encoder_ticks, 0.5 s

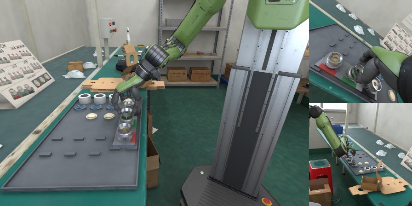R joints -18 38 119 -82 72, 376 -387 841, 4 -1 -100, 60 -80 3, 38, tips 15 20 124, 23 73 125, 7 73 125, -10 42 56. Torso joints 747. Base. Camera 820 23 1150, -76 -49 -43, -55 84 1
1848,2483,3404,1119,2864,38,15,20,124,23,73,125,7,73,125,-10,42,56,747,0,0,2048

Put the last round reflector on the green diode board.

1847,2475,3384,1142,2855,23,15,27,123,23,69,125,7,69,124,-10,42,56,747,0,0,2048
